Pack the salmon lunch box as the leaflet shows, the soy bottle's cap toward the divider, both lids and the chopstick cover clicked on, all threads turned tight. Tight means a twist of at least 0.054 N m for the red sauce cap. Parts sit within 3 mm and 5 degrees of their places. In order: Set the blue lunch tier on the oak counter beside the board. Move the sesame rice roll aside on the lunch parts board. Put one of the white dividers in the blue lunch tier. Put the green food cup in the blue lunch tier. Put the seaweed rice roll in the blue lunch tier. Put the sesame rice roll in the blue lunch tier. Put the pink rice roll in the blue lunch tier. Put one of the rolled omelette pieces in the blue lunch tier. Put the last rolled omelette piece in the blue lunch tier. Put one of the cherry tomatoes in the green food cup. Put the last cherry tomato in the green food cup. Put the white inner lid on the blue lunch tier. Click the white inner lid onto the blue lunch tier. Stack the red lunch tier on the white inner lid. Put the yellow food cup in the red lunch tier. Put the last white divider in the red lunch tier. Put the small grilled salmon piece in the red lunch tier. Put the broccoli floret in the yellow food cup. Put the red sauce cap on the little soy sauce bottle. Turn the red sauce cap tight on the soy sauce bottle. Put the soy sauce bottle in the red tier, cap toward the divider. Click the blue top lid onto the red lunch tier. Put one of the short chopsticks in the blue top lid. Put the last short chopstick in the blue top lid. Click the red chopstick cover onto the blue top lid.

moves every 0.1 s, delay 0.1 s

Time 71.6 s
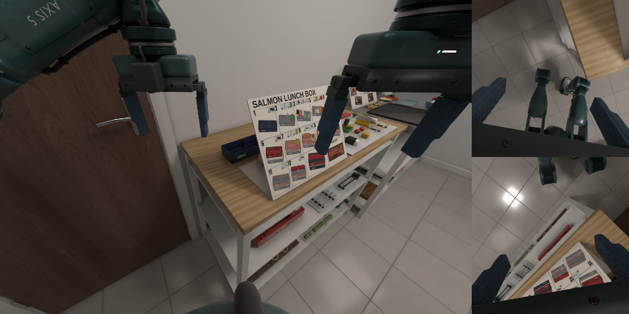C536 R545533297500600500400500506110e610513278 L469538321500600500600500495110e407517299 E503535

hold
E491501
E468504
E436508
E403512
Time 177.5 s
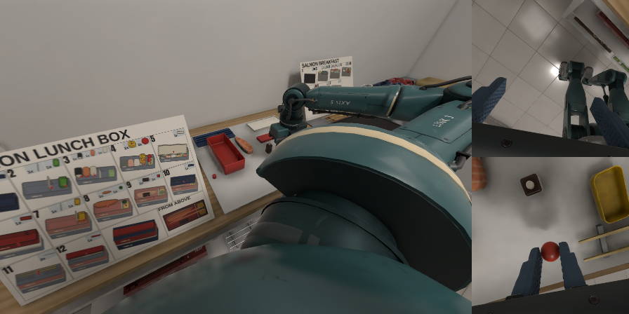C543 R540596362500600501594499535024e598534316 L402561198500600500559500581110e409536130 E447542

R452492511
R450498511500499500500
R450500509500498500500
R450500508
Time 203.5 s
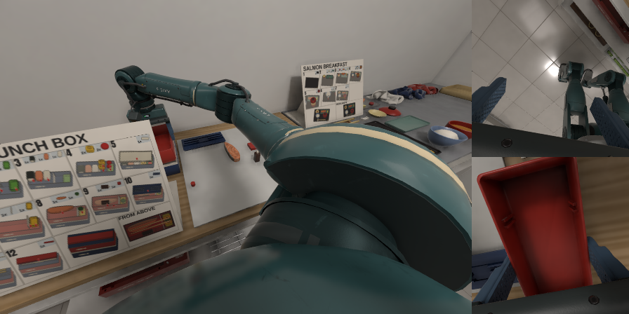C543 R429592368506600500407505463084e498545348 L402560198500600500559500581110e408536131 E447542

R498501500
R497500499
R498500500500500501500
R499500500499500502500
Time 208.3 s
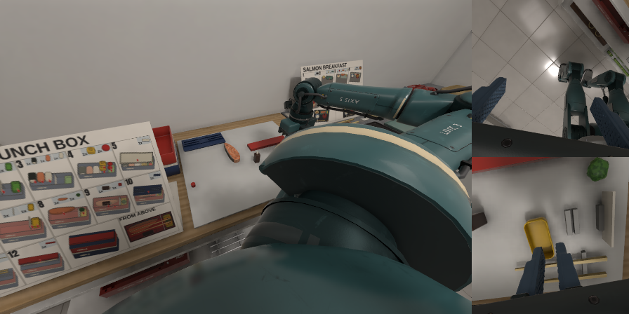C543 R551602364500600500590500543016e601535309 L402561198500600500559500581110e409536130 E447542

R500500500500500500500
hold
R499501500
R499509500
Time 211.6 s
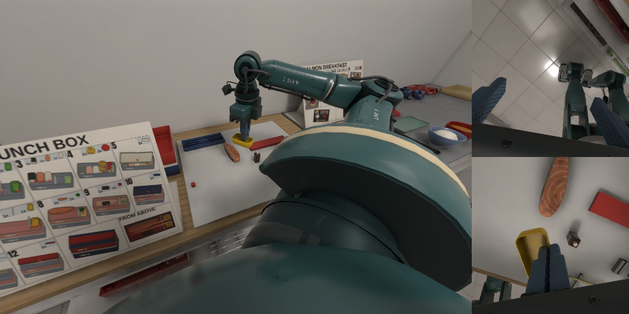C543 R502582360500600500548500588002e573541343 L402561198500600500559500581110e409536130 E447542

R447499496500480501500
R447499496500481500500
R447498496501481500500
R447498496501480501500
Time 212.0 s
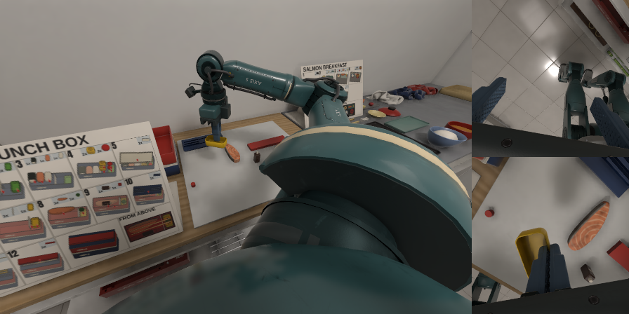C543 R479581359500600500520500598002e551545353 L402561198500600500559500581110e409536130 E447542

R448498496500480501500e449500510
R448499496500480500500
R447498496500481501500
R447499496500481501500
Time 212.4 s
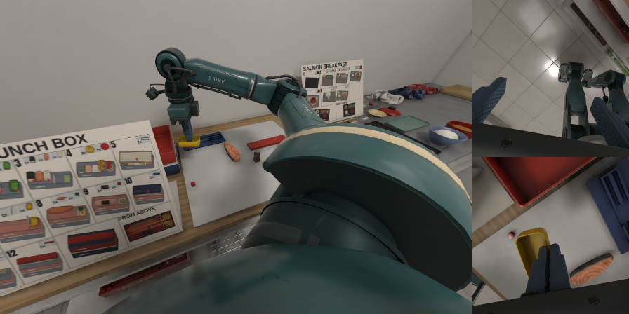C543 R456580357500600500490500599002e529545355 L402561198500600500559500581110e408536131 E447542

R449501497501481501500
R455509497501483501500
R464516498500486501500
R480513499500492500500
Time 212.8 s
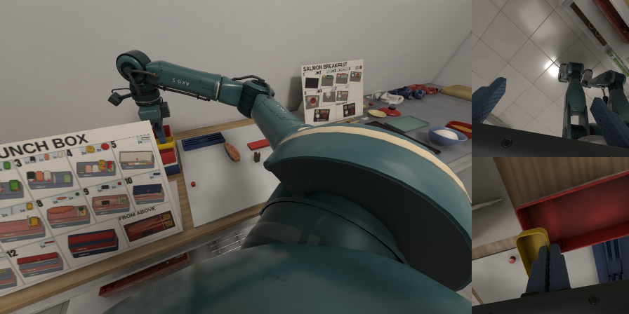C543 R436583355499600500465500594002e510545353 L402561198500600500559500581110e408536131 E447542

R493505500
hold
R501500500
R501502500
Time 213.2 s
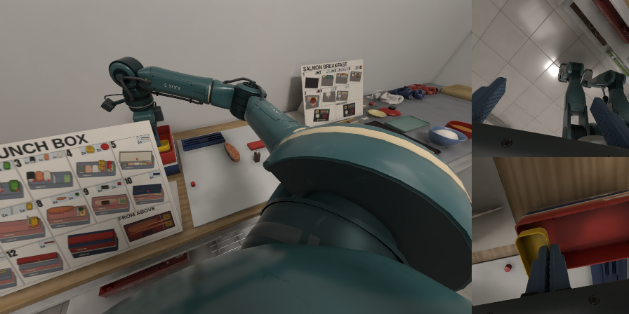C543 R434584355500600500463500593002e508545352 L402561198500600500559500581110e408536131 E447542

R500511500
R500520500
R501524501
R501523501
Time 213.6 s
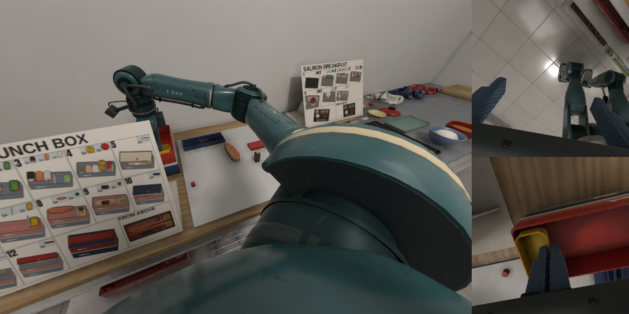C543 R434591355500600500463500593002e509548352 L402561198500600500559500581110e408536131 E447542

R501516500500500501500
R500509500
R500504500
R500502500500500500514
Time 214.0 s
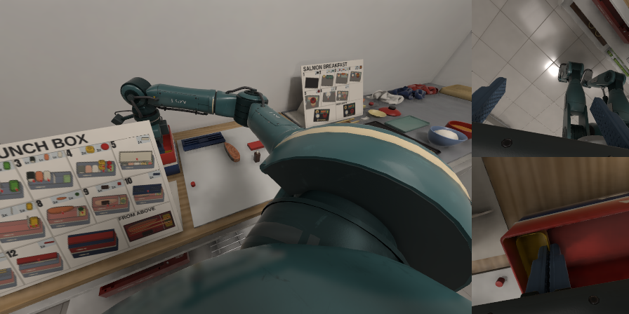C543 R435596355499600500463499593002e510551352 L402561198500600500559500581110e408536131 E447542

R500500500500500500509
hold
hold
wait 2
R500490500
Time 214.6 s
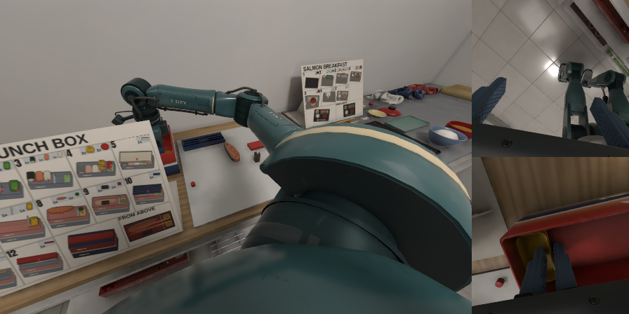C543 R435596355499600500463499593011e510551352 L402561198500600500559500581110e408536131 E447542

R500480500
R500475499
R503476500
R518481503500506499500
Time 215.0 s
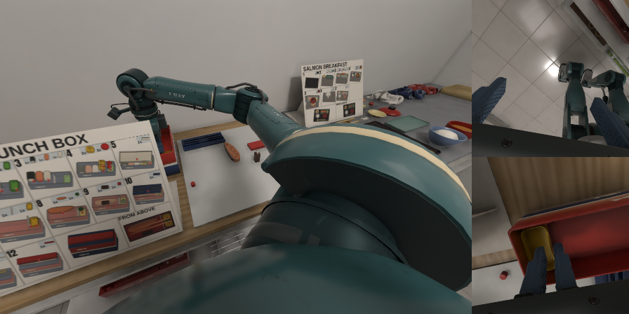C543 R435588355499600500463499593011e510547353 L402561198500600500559500581110e408536131 E447542

R535488506500512500500
R548496507500516500500
R552502508500517500506
R553504509500518499500
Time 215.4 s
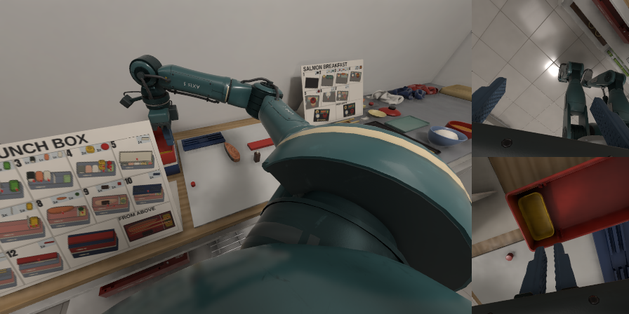C543 R451584357499600501481499598011e527547355 L402561198500600500559500581110e408536131 E447542

R554505508499518499500
R554505508499518500500
R554505508500518500500
R553505508500518499500
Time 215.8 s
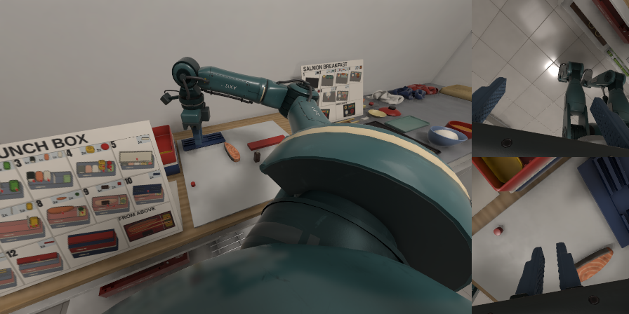C543 R474586361499600501508499600017e551546353 L402561198500600500559500581110e408536131 E447542

R553505508500518499500
R553504509500518500500
R554504509499518500500
R553504508499518500500
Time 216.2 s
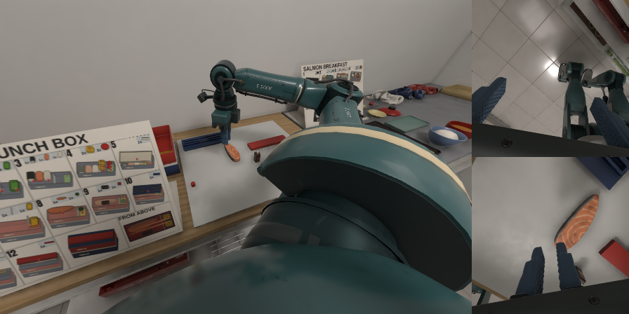C543 R497588365499600501534499594017e572542343 L402561198500600500559500581110e408536131 E447542

R553505508500518499500
R554504508500518499500
R554504508500518500500
R553505509500518500500
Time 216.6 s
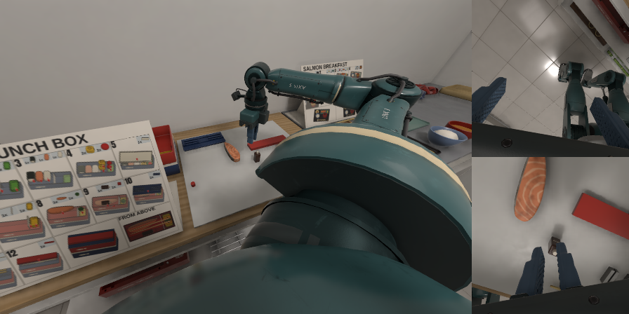C543 R521590369500600501559500581017e588536330 L402561198500600500559500581110e408536131 E447542

R553505509500517500500e523494470
R553504508500517500500
R553504508500518500500
R553505508500518499500
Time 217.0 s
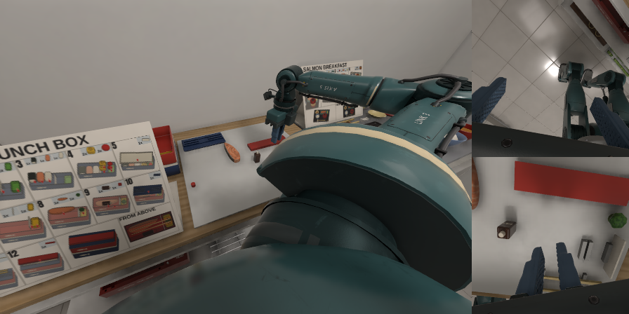C543 R544592373499600501578500563017e597534317 L402561198500600500559500581110e408536130 E447542

R552506509500518499500
R548511508500516500500
R540516506500513500500
R523512504500508500500e503502494
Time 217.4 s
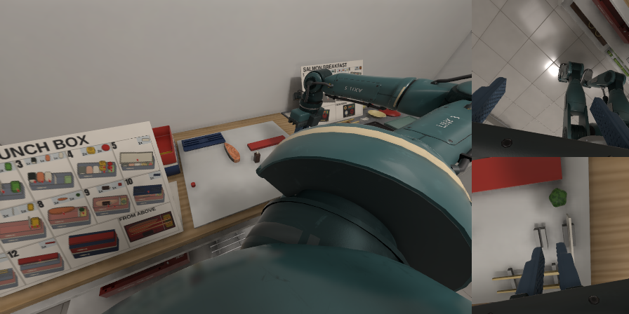C543 R565596376500600501591500541017e601532309 L402561198500600500559500581110e409536130 E447542

R508505501e501504499
hold
hold
R499508500
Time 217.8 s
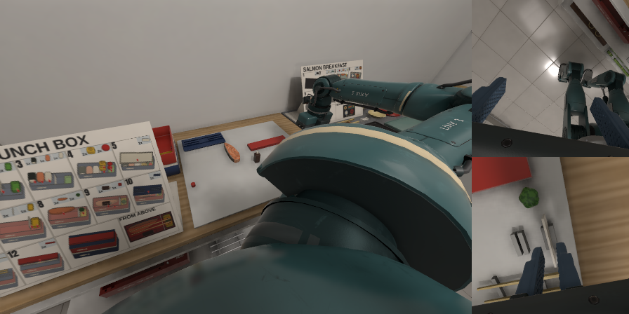C543 R569598377500600501593500537017e601533309 L402561198500600500559500581110e409536130 E447542

R499516500
R499517500
R500514500
R500508500
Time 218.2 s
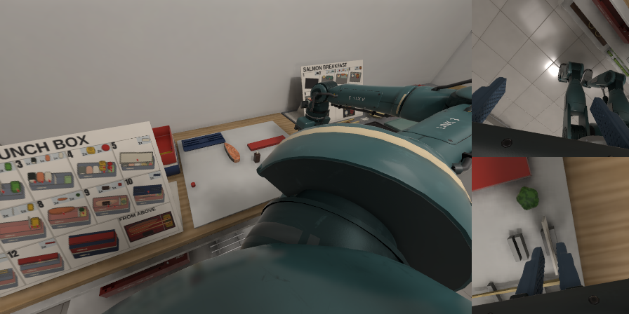C543 R569604377500600501593500537017e601533310 L402561198500600500559500581110e409536130 E447542

hold
hold
R500500499500500500483
hold
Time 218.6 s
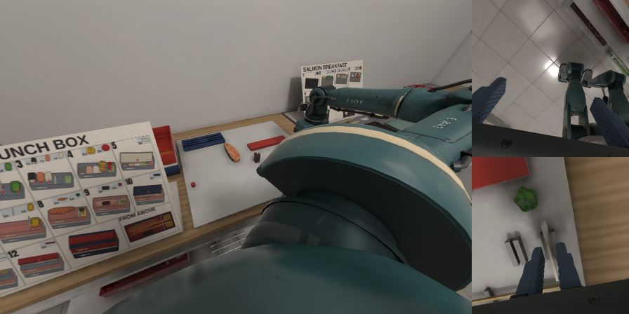C543 R569606377500600501593500537016e601533310 L402561198500600500559500581110e409536130 E447542

R500500500
hold
hold
hold
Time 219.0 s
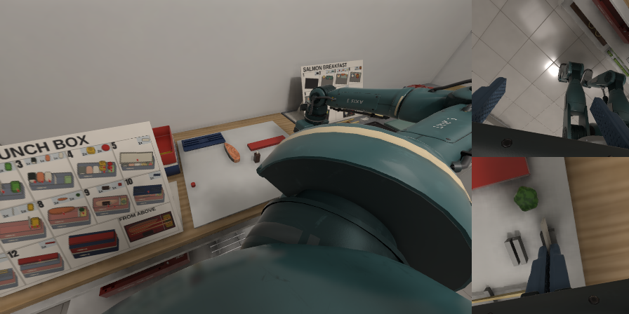C543 R569606377500600501593500537002e601533310 L402561198500600500559500581110e409536130 E447542

R500488500
R500475500
R498461499500499500500e502496494
R494452499500498500500e500498499
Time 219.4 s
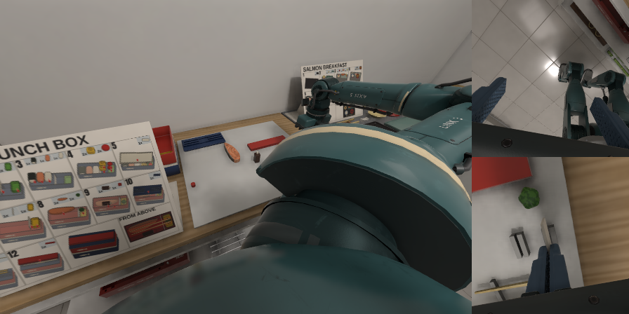C543 R569596376500600501593500537002e601532308 L402561198500600500559500581110e409536130 E447542

R482453498500495500500e498499504
R468462495500492500500
R456477494499489499500
R449490493499487500500
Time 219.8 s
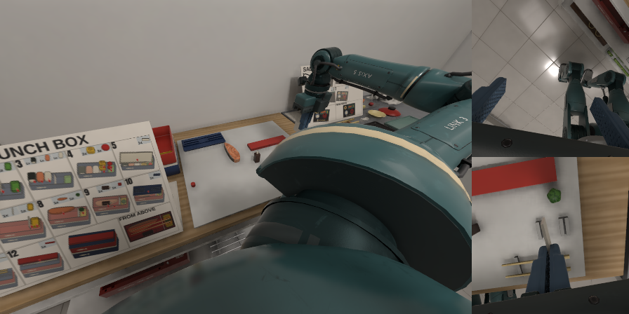C543 R556579375500600501588499547002e599531313 L402561198500600500559500581110e408536131 E447542

R446497492500486500500
R446498492500486500500
R445499492500486500500
R445499493500486501500
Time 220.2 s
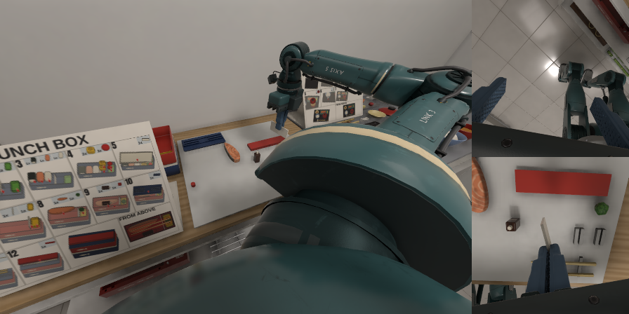C543 R533578371501600501576499565002e592533325 L402561198500600500559500581110e408536130 E447542

R446499493500486501500
R446499492500485500500
R446499492500486500500
R446499493499486500500
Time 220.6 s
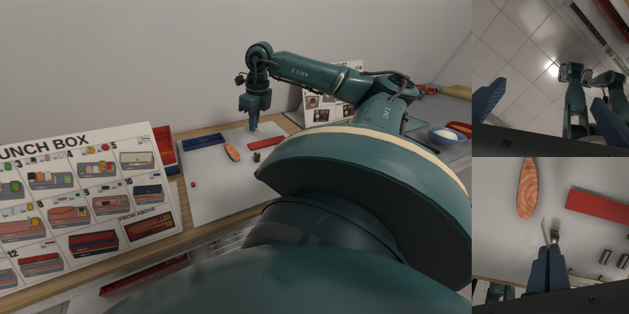C543 R509578368500600501560499580002e577539340 L402561198500600500559500581110e409536130 E447542

R446499493500486500500
R446499492500486501500e451513526
R446499492500486501500
R446498493500486501500
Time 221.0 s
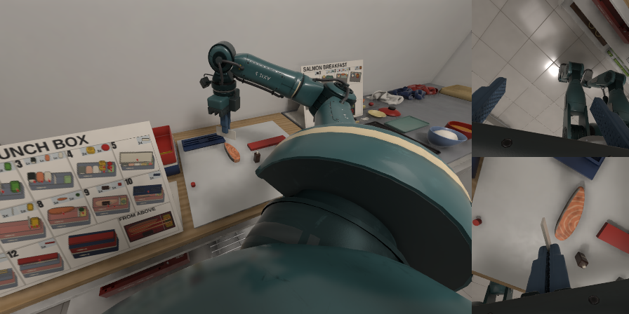C543 R486577364500600500542500591002e556546351 L402561198500600500559500581110e408536130 E447542

R446499492500486500500e449505513
R446499492500486500500e450492510
R446499492500486501500e452487506
R446498493500486501500e451487503
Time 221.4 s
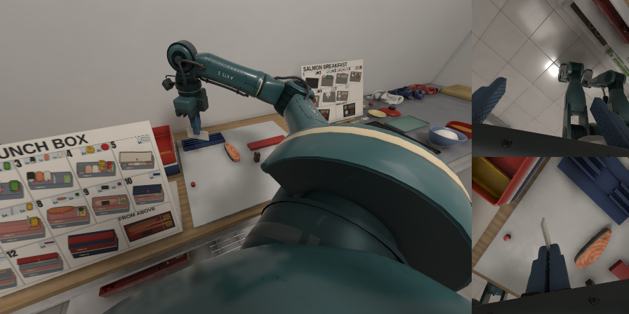C543 R462576361500600500522500598002e534543355 L402560198500600500559500581110e408536131 E447542

R446498493500486501500e451490497
R447501493501486501500e451493494
R453510493501488501500
R462516495500491501500
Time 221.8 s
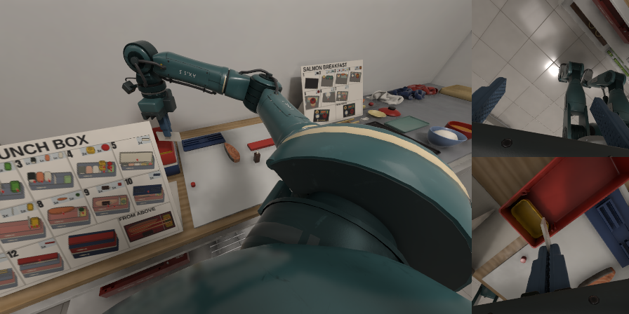C543 R440577357500600500502500600002e513541353 L402561198500600500559500581110e409536131 E447542

R479513497500494501500
hold
R500500500
hold
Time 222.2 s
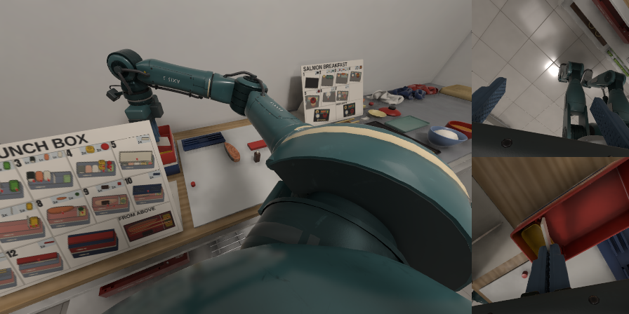C543 R434580356499600501497499600002e508542352 L402561198500600500559500581110e408536131 E447542

R500501501
R500505502
R500508502499498500500
R500506502500482500500
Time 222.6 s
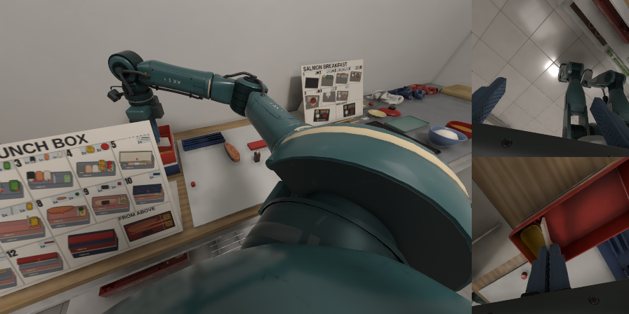C543 R434582357499600500495500600002e508543352 L402561198500600500559500581110e408536131 E447542

R500503501500467500500
R500504500500474500500
R500506500
R501505500
